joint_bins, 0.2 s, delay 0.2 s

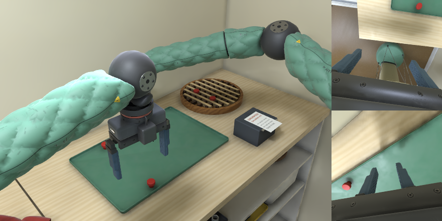R joints 104 19 -117 69 -69 75 57, 966 -68 76, 0 0 -100, -22 -98 1, 42. L joints 113 55 -86 134 -65 97 -99, 507 184 297, 0 0 -100, 0 -100 0, 110. Torso joints 609. Camera 32 442 769, 69 -48 -54, -59 -81 -4

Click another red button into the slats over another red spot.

128 114 128 122 131 128 136 98 128 128 128 128 128 128 128 255 127
